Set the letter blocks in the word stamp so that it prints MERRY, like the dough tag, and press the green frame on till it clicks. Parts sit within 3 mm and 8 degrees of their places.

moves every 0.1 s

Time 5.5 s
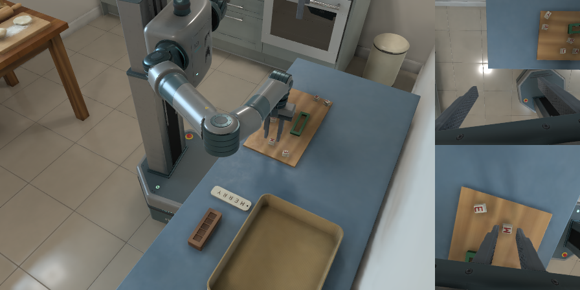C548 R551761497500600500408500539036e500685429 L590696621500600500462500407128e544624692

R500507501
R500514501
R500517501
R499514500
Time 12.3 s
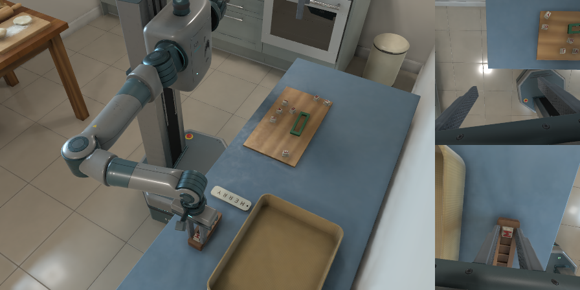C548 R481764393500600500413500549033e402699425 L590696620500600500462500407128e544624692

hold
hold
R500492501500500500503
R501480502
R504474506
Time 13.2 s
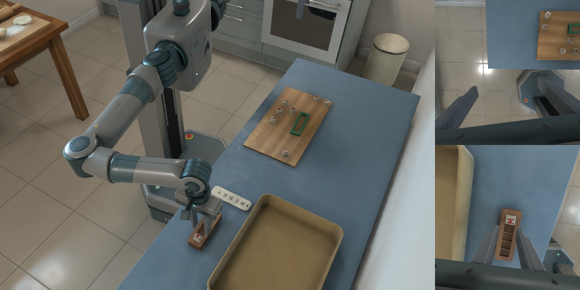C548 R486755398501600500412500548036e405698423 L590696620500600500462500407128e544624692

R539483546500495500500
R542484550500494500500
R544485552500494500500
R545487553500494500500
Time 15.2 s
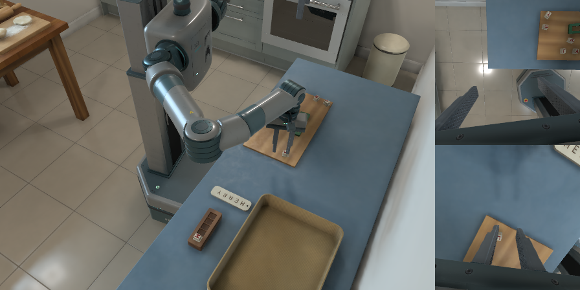C548 R557755476499600500402499519036e490685424 L590696621500600500462500407128e544624692

R520519524500497499500
R512515516
R506509509
hold
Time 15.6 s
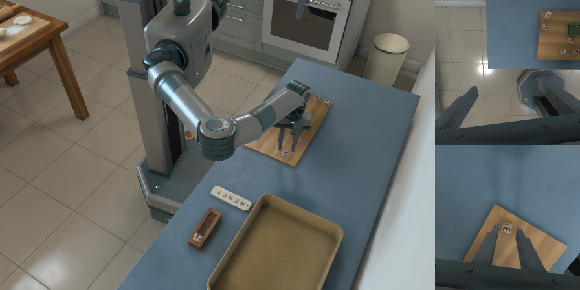C548 R562761482500600500401500516036e497687428 L590696621500600500462500407128e544624692

hold
hold
hold
R499507500500501500500
R499514500
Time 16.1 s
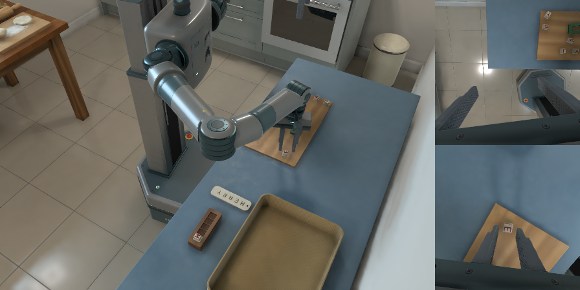C548 R563761482500600500401500516036e498687428 L590696621500600500462500407128e544624692

R499517500
R500514500
R500508500
hold
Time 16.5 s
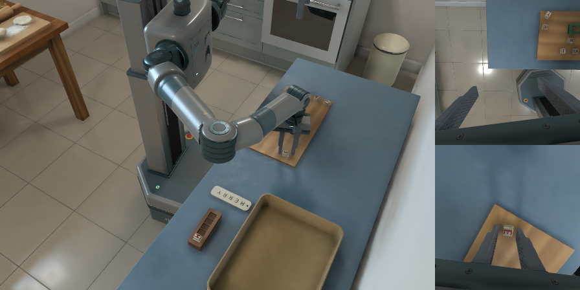C548 R563766482500600500401500517036e498690428 L590696621500600500462500407128e544624692

hold
R499500500500500500473
hold
hold
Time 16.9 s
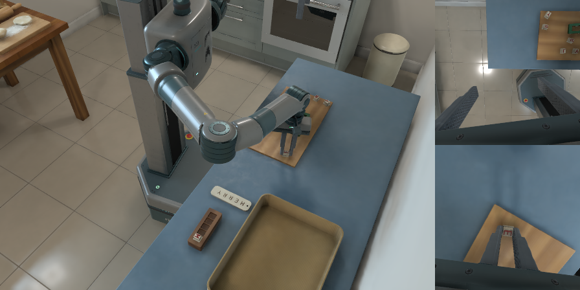C548 R563767482500600500401500517018e498690428 L590696621500600500462500407128e544624692

hold
R499497500
R498486500
R497474498500501499500
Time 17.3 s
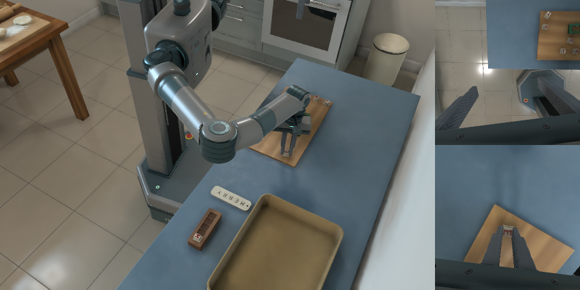C548 R563765482500600500401500517018e498690428 L590696621500600500462500407128e544624692

R493465493
R487462487500502500500e484480494
R479466478500503500500
R472471471500503500500
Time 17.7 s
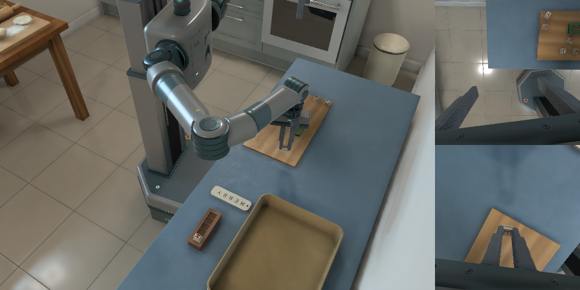C548 R559754478500600500402500519018e493684426 L590696621500600500462500407128e544624692

R465477463500504500500
R461480458500505501500
R457483454500506501500
R455485452500506501500
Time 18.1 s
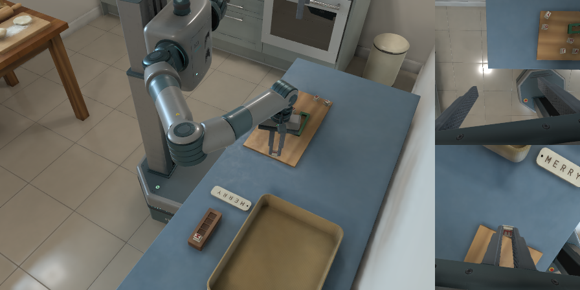C548 R547748465500600500403500524018e477683420 L590696621500600500462500407128e544624692

R454487451500506500500e438502486
R453490451500506500500
R453493451500506500500
R453496451500506501500
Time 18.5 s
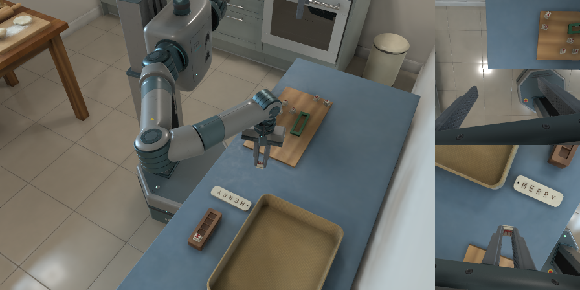C548 R533745449501600501405501531018e457685416 L590696621500600500462500407128e544624692

R453498450499506501500
R454499450499506501500
R453501450499506501500
R453503450500506500500
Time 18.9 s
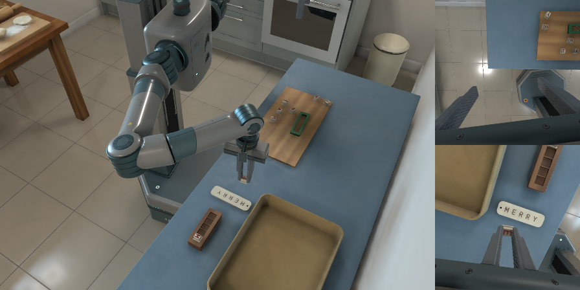C548 R518745434500600500407500536018e438689415 L590696621500600500462500407128e544624692

R453505450500506500500
R453507450499506500500
R454510451499506501500
R454512451499506501500
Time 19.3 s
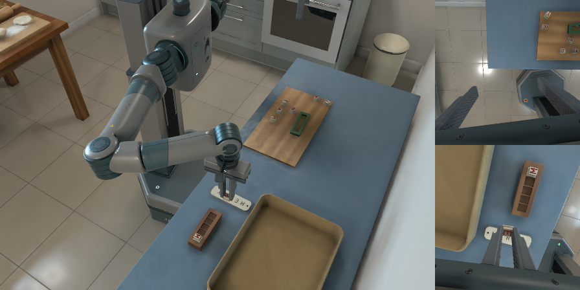C548 R504748418500600501409500542018e421694418 L590696620500600500462500407128e544624692

R455514452499506501500
R456516454499505500500
R460517459499505500500
R466517465499504500500e475509510
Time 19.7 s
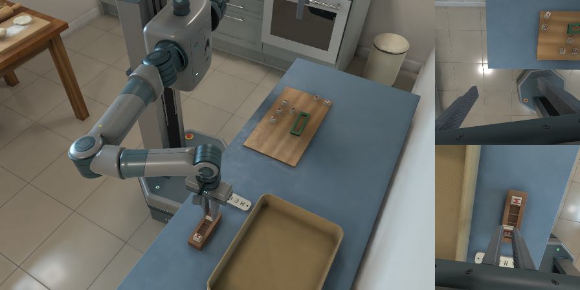C548 R491753404500600501412500547018e409697422 L590696620500600500462500407128e544624692

R474516473e483507508
R482513481499502500500e489506506
R489508489e494503504
Re498502501
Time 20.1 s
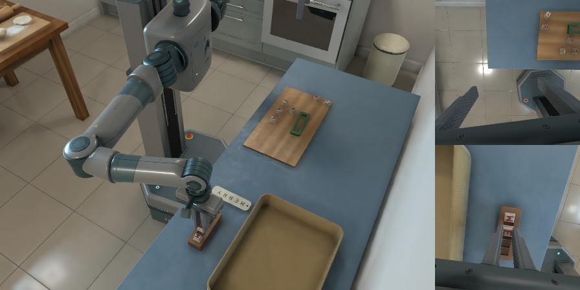C548 R485757398500600500413500549018e404699424 L590696620500600500462500407128e544624692

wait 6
R500498502
hold
hold
R500498502
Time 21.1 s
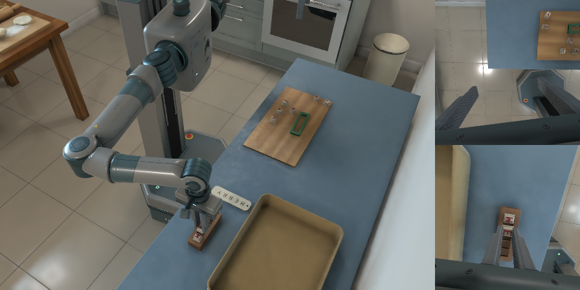C548 R485758398500600500413500549018e404699424 L590696620500600500462500407128e544624692

hold
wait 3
R499501501
R499503501500499500500
R499505501
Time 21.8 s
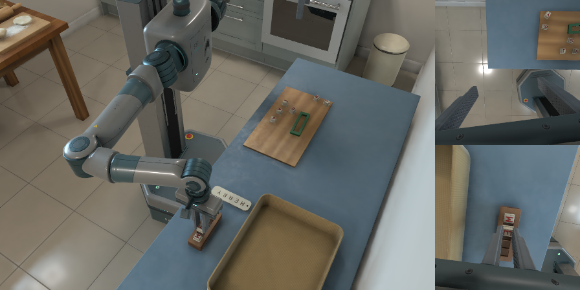C548 R485758398500600500413500549018e404699424 L590696620500600500462500407128e544624692

R500506501
R500507501
R499507501
R499507501
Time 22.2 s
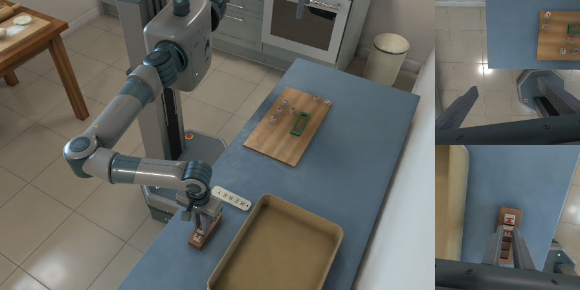C548 R485761398500600500413500549018e404699424 L590696620500600500462500407128e544624692

R499506501
R500506501
R500506501
hold
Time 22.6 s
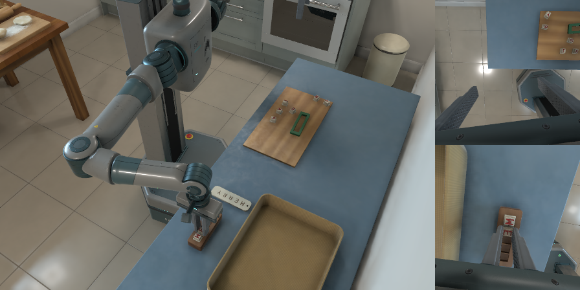C548 R485763398500600500413500549018e404699424 L590696620500600500462500407128e544624692

hold
R499500501
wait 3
R499499501500500500515
hold
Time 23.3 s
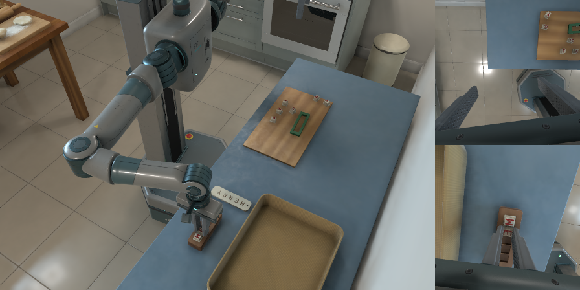C548 R485763398500600500413500549024e404699424 L590696620500600500462500407128e544624692

hold
R500499501
R500497501500500500503
R500487502
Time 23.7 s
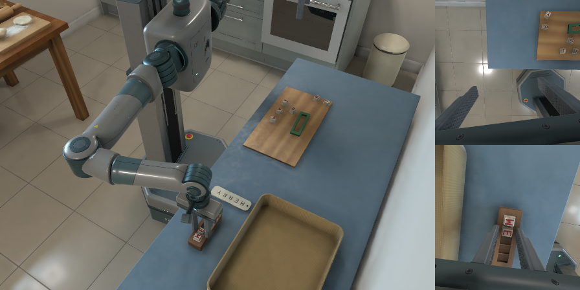C548 R485763398500600500413500549036e404699424 L590696620500600500462500407128e544624692

R501477504
R506477511500498500500
R511484520500496500500
R520492533500492500500
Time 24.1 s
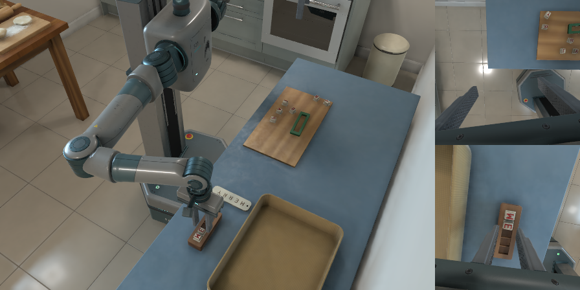C548 R486758401500600500412500547036e405699424 L590696620500600500462500407128e544624692

R527497544500489500500
R534498554500487500500
R537499561500485500500
R539499565501485500500
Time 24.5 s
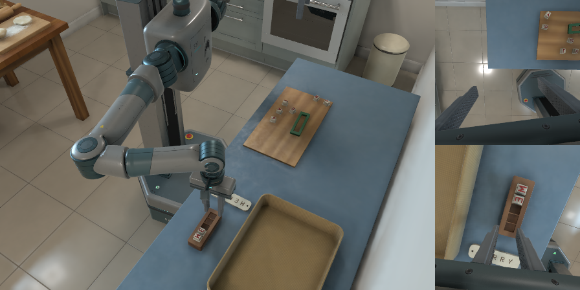C548 R496757415500600499407500536036e412697421 L590696620500600500462500407128e544624692

R540499567501484500500e546490488
R540499567501484500500e552487488
R540499567501484500500e558485490
R540499567501484500500
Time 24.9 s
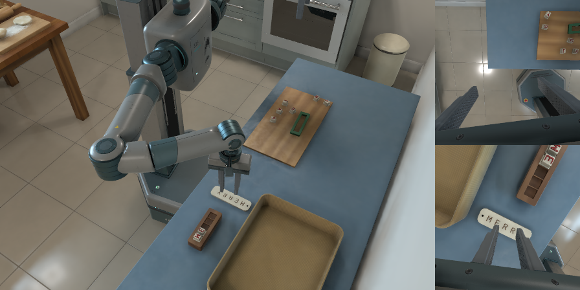C548 R509757435500600500402500519036e427693417 L590696620500600500462500407128e544623692

R541498567501484499500
R540498567501484499500
R540498567500484499500
R540499567500484500500e579486505
